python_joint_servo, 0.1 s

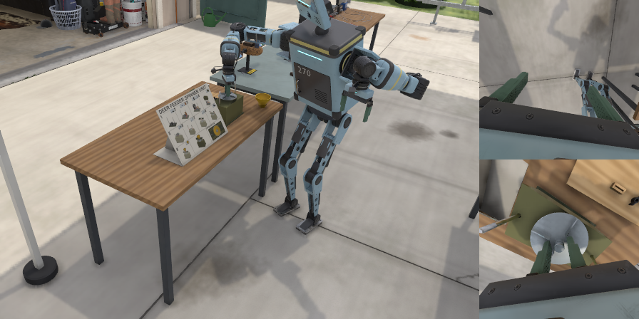R joints 107 74 -101 119 -97 78 71, 395 -364 161, 1 1 -100, -41 -91 -1, 29. L joints 138 82 -96 107 -79 111 -154, 380 476 381, 0 0 -100, 0 -100 0, 110. Torso joints 464. Base. Camera 1758 1308 1134, -55 -62 -55, -77 64 5
right.servo_j([1.865, 1.287, -1.763, 2.085, -1.698, 1.364, 1.240])
right.gripper.move(0.029)
left.servo_j([2.402, 1.430, -1.669, 1.862, -1.383, 1.931, -2.681])
left.gripper.move(0.110)
torso.move(0.464)
base.move(0.000, 0.000, 0.000)

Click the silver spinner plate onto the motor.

right.servo_j([1.896, 1.335, -1.732, 2.094, -1.666, 1.411, 1.195])
left.servo_j([2.402, 1.430, -1.669, 1.863, -1.382, 1.931, -2.680])
